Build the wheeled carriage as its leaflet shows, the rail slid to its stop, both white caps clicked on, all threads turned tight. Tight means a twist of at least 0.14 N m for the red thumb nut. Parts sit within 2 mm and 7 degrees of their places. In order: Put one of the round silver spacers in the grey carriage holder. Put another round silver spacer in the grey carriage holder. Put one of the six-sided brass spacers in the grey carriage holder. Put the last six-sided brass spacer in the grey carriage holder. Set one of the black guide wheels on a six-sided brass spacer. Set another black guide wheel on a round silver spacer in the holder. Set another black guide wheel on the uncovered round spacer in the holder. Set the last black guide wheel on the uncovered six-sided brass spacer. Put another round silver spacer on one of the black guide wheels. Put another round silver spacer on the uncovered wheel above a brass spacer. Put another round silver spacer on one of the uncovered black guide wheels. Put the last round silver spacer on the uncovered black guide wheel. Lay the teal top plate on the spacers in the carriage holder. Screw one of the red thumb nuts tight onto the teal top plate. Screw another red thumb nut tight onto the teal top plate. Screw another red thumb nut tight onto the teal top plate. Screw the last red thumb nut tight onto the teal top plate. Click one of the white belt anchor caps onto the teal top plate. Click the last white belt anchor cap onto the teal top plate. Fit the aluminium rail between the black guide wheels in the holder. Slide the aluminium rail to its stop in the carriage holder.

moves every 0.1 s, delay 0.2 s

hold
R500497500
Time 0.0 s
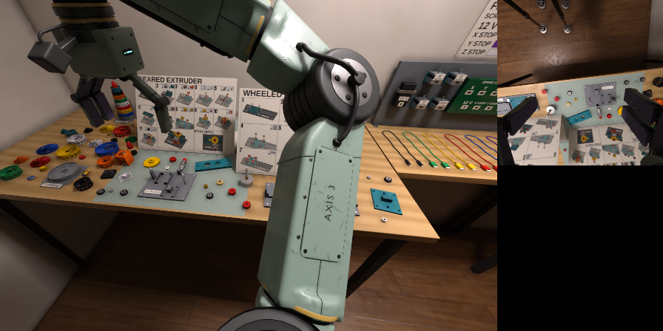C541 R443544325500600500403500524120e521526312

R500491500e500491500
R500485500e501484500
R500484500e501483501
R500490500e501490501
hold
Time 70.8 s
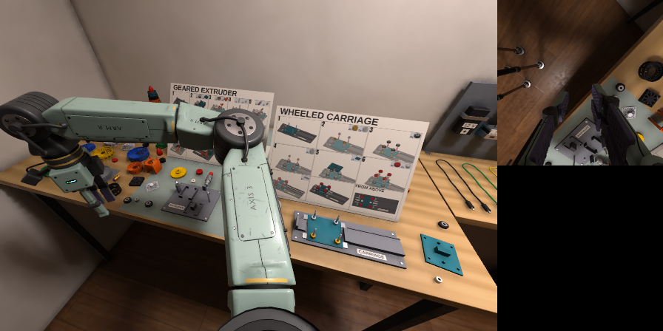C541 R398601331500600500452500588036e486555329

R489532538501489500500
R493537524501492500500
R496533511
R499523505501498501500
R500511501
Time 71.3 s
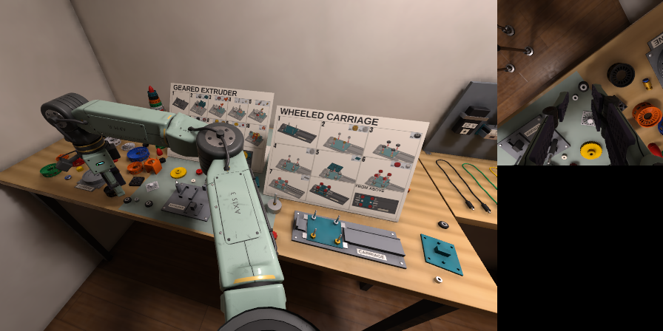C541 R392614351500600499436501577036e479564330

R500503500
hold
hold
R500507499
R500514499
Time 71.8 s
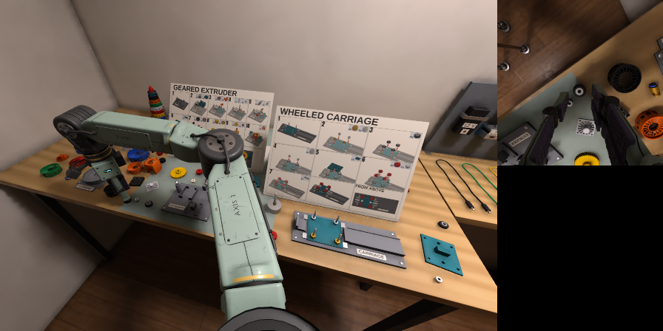C541 R392619351500600500435500576036e480566330

R500518499
R500516499
R500510499
hold
hold
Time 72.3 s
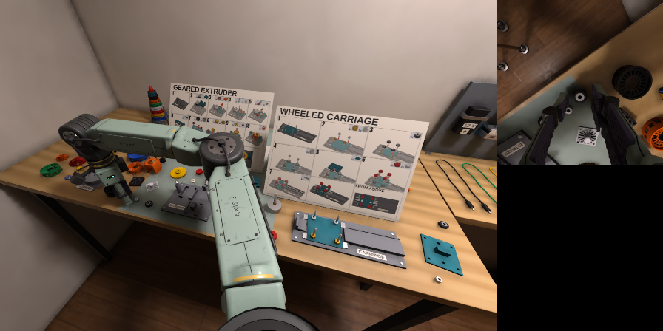C541 R392625351500600500435500576036e480569331

R500500500500500500481
hold
hold
hold
hold
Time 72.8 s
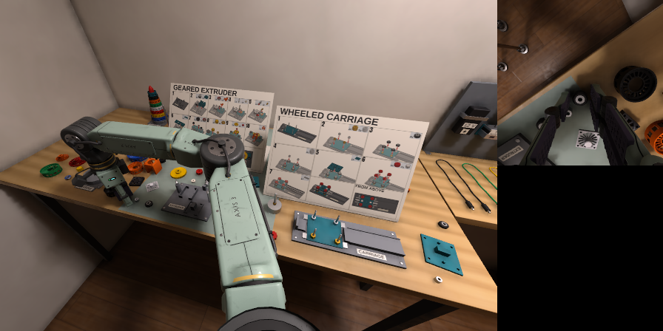C541 R392626351500600500435500576024e480569331

hold
hold
R500500500500500500493
R500500500500500500504
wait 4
R500492500
R501481500
R503467499500502500500
R509457498500504500500
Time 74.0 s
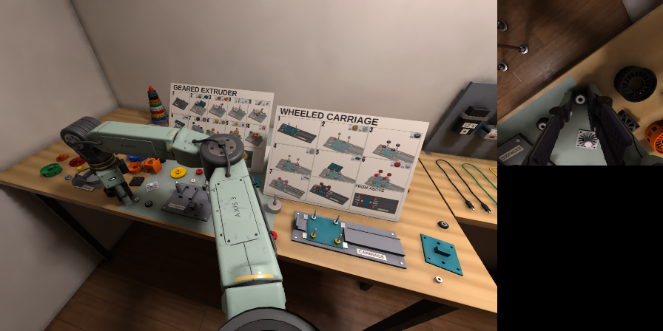C541 R392624351500600500435500576022e480567330

R522452495500506500500
R536455491500507499500
R550469488500508499500
R559485486499509499500
R564497486499510500500
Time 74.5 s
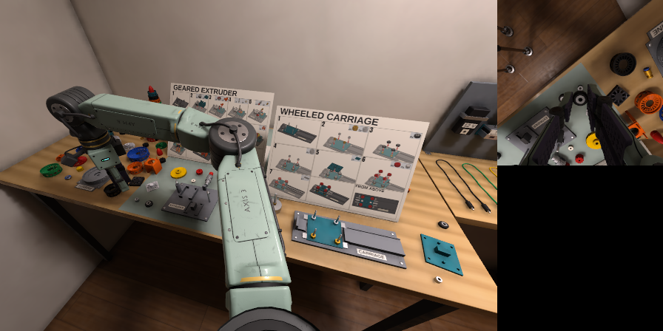C541 R403603348499600501443499582022e493556330

R564500485499510500500e563502494
R565501485499511499500
R564501485498511499500
R564501485498512499500
R564501484499512500500
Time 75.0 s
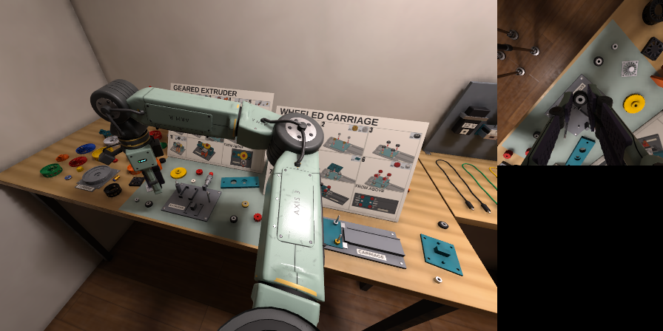C541 R435601341499600501458498591022e527556326

R564501484499512500500
R564501485499512499500
R565500485499513499500e556495454
R564500485499513499500e553492448
R564500485499512499500e549498446
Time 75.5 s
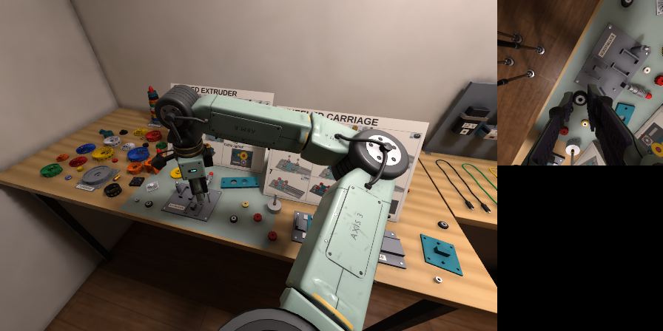C541 R468601333499600501478499598022e557557308

R563501485499512500500
R564501485500512500500e541500435
R563501485500511500500e533496432
R564500485499511499500
R563500485499511499500e520501435
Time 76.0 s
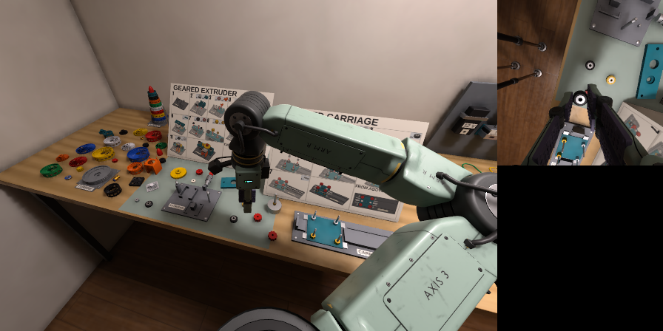C541 R501601326499600501500499600022e579556277

R564501485500510499500e514498432
R564500484500509500500e510503435
R563501485500508500500e503499439
R562505486500508500500e498497445
R555513487500507499500
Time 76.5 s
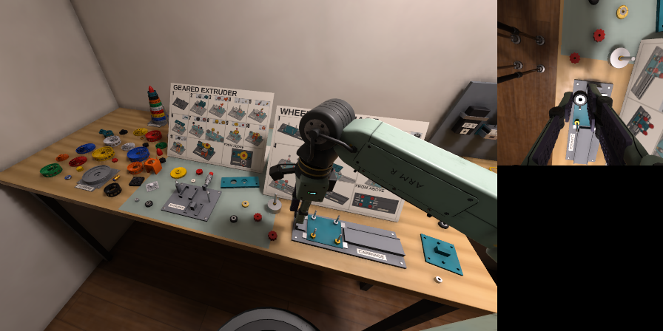C541 R533601318499600501517499598022e587557244

R543521490500505499500
R526524495
R512520498
R503512500
hold
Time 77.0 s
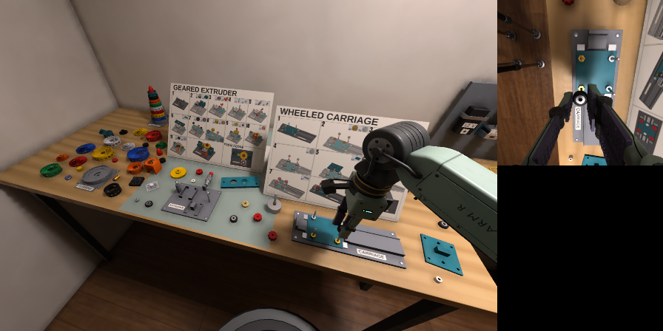C541 R555609313499600500526500597022e587563229

hold
hold
R499500501
R499501501
R499503501
R499504501
